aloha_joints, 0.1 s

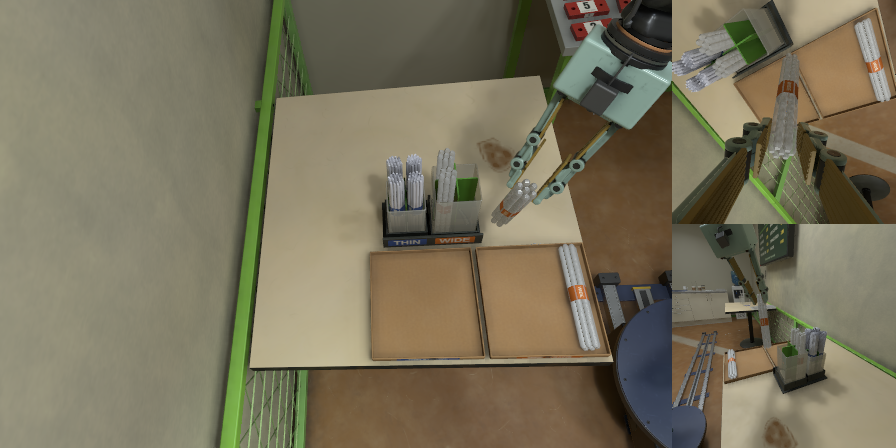R joints 25 19 132 -121 -25 46, 634 -145 356, 39 22 -90, -79 59 -19, 36. Torso joints 167. Camera 856 324 1070, 13 -49 -86, -99 -2 -13
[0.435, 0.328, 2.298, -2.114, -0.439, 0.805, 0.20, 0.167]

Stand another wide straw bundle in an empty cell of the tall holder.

[0.544, 0.348, 2.196, -2.154, -0.632, 0.868, 0.19, 0.167]
